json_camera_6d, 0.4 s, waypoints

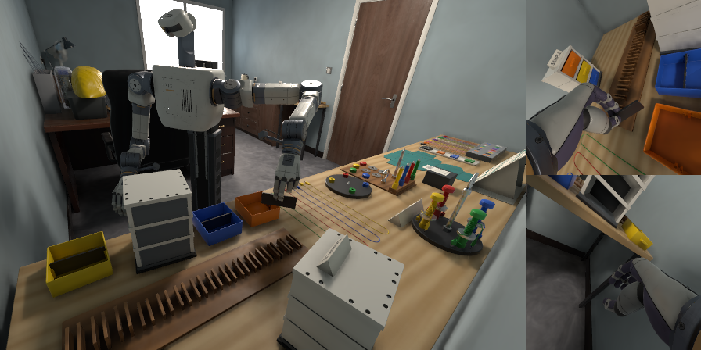R -522 146 937, 0 99 15, 27 14 -95, 30, tips 15 24 125, 20 69 125, 4 69 125, -12 70 122, -28 72 109. L 54 67 767, -8 90 42, 19 -40 90, 0, tips 15 -40 124, 23 -54 125, 7 -54 125, -10 -42 56, -22 -41 51. Base. Camera 1314, 8 -89 -44
{"right": {"position": [-0.522, 0.146, 0.937], "rotation": [0.964, -0.035, 0.265, 0.267, 0.143, -0.953], "gripper": 0.030, "thumb": [0.015, 0.024, 0.125], "index": [0.020, 0.069, 0.125], "middle": [0.004, 0.069, 0.125], "ring": [-0.012, 0.070, 0.122], "little": [-0.028, 0.072, 0.109]}, "left": {"position": [0.054, 0.067, 0.767], "rotation": [-0.979, -0.153, 0.136, 0.187, -0.399, 0.898], "gripper": 0.000, "thumb": [0.015, -0.040, 0.124], "index": [0.023, -0.054, 0.125], "middle": [0.007, -0.054, 0.125], "ring": [-0.010, -0.042, 0.056], "little": [-0.022, -0.041, 0.051]}, "base": [0.000, 0.000, 0.000]}

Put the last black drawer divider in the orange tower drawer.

{"right": {"position": [-0.521, 0.146, 0.937], "rotation": [0.964, -0.034, 0.265, 0.267, 0.144, -0.953], "gripper": 0.030, "thumb": [0.015, 0.025, 0.125], "index": [0.020, 0.069, 0.125], "middle": [0.004, 0.070, 0.125], "ring": [-0.012, 0.070, 0.122], "little": [-0.028, 0.072, 0.109]}, "left": {"position": [0.020, 0.044, 0.807], "rotation": [-0.963, 0.048, -0.264, -0.259, -0.416, 0.872], "gripper": 0.000, "thumb": [0.017, -0.057, 0.117], "index": [0.022, -0.047, 0.122], "middle": [0.005, -0.046, 0.121], "ring": [-0.011, -0.042, 0.057], "little": [-0.021, -0.041, 0.051]}, "base": [0.000, 0.000, 0.000]}
